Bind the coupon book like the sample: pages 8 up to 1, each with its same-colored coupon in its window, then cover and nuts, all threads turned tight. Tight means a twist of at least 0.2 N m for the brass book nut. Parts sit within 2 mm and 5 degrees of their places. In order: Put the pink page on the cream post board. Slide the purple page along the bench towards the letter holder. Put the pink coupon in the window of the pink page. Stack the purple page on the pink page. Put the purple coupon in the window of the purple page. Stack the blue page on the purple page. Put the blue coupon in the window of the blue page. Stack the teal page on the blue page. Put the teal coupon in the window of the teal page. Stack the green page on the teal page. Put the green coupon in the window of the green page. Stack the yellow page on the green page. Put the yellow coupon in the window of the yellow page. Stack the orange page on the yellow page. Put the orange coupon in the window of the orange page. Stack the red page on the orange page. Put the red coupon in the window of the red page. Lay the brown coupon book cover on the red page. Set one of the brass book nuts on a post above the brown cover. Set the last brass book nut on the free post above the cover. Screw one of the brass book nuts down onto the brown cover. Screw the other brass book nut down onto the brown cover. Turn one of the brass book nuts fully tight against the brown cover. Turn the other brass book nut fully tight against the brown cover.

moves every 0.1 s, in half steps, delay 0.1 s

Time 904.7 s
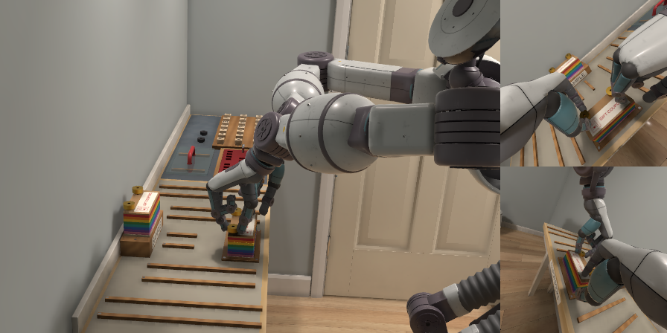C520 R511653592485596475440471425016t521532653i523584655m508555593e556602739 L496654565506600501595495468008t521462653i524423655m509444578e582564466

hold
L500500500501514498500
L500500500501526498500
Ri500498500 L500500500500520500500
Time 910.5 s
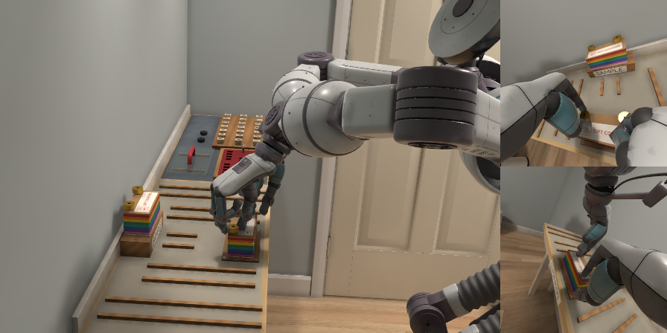C520 R511653592485596475440471425016t521532653i523584655m508555593e556602739 L496654565503600505590495544007t522462653i524423654m509446586e570560477

Lt501477492m500500496
hold
Ri500498499 L497500501501502498500m500500496
L497500501501512498500
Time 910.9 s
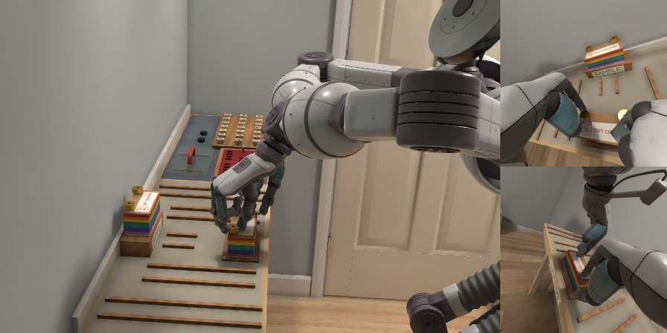C520 R511653592485596475440471425016t521532653i523583655m508555593e556602739 L496654565503600505591495542007t523461653i523423654m509446582e571561476

L497500501500522500500
L498500499500526500500m500499499
Ri500498500 L498500499500528500500
L498500499500528500500
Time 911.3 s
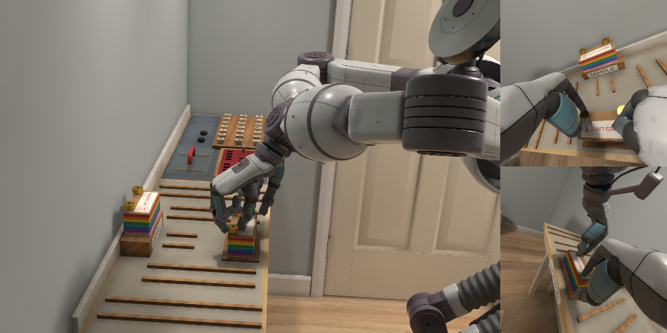C520 R511653592485596475440471425016t521532653i523584655m508555593e556602739 L496654565504600504596495527007t524461653i524423654m509445579e574562472

L497500501503526499500
L497500501503516499500t497478492i504524491
hold
L500500500500502500500
